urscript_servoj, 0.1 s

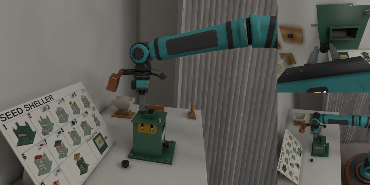R joints 27 2 100 0 78 -22, 611 -282 166, -1 -1 -100, 9 100 -1, 36. Camera 659 550 446, -4 -97 -25, -100 4 1
servoj([0.4714, 0.0427, 1.7371, -0.0074, 1.3618, -0.3766])
rq_move(172)

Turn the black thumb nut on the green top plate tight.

servoj([0.4728, 0.0451, 1.7351, -0.0015, 1.3641, -0.9989])
